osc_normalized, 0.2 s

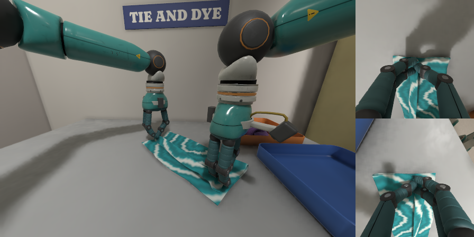R 403 -64 29, -1 1 -100, -76 64 1, 0, tips 0 -4 146, 12 7 147, -12 1 145. L 580 126 28, -2 2 -100, 68 -73 -3, 0, tips 0 7 145, 12 -3 146, -12 -4 146. Base. Head 6 17. Camera 195 9 207, 95 10 -29, 10 -99 0

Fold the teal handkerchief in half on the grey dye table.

[-0.011, 0.009, -0.049, 0.000, 0.000, 0.000, 1.00, 0.000, 0.000, 0.000, 0.000, 0.000, 0.000, 0.000, 0.000, 0.000, -0.009, 0.011, -0.050, -0.005, 0.003, -0.011, 1.00, 0.000, 0.000, 0.000, 0.000, 0.000, 0.000, 0.000, 0.000, 0.000, 0.000, 0.000, 0.000, 0.000, 0.000]
